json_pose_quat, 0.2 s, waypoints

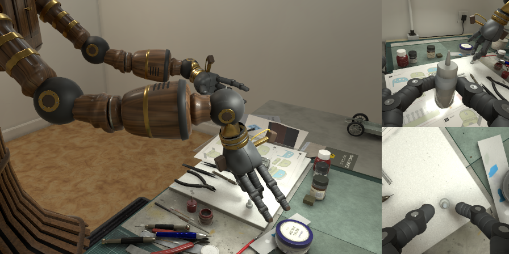R 691 -452 783, 33 4 -94, 25 -97 5, 25, tips 0 -23 145, 23 103 129, 0 20 147, -23 103 129. L 718 -117 894, 31 -93 -17, -95 -32 0, 18, tips 0 20 144, 23 -77 145, 0 -17 146, -23 -77 145. Camera 431 -1038 1239, 17 89 -42, 98 -19 2
{"right": {"position": [0.691, -0.452, 0.783], "rotation": [0.003, 0.978, 0.129, 0.167], "gripper": 0.025, "thumb": [0.000, -0.023, 0.145], "index": [0.023, 0.103, 0.129], "middle": [0.000, 0.020, 0.147], "ring": [-0.023, 0.103, 0.129]}, "left": {"position": [0.718, -0.117, 0.894], "rotation": [0.377, 0.622, -0.448, 0.521], "gripper": 0.018, "thumb": [0.000, 0.020, 0.144], "index": [0.023, -0.077, 0.145], "middle": [0.000, -0.017, 0.146], "ring": [-0.023, -0.077, 0.145]}}

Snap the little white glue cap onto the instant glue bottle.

{"right": {"position": [0.691, -0.452, 0.766], "rotation": [0.005, 0.977, 0.124, 0.171], "index": [0.023, 0.102, 0.129], "middle": [0.000, 0.021, 0.147], "ring": [-0.023, 0.102, 0.129]}, "left": {"gripper": 0.004, "thumb": [0.000, -0.004, 0.133], "middle": [0.000, 0.019, 0.127]}}
